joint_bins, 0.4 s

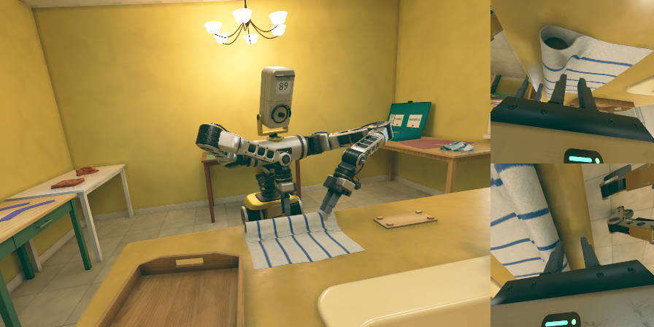R joints 119 26 -115 131 -85 68 18, 316 -78 46, 14 -2 -99, -98 16 -14, 32. L joints 106 41 -109 110 114 -45 143, 422 30 76, 5 -58 -81, 99 -7 11, 22. Torso joints 402. Base. Camera 1116 -434 453, -94 25 -22, 27 96 -9

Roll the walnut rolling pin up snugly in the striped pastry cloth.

126 131 127 118 130 130 116 75 128 128 128 128 128 128 128 52 128 128 128 128
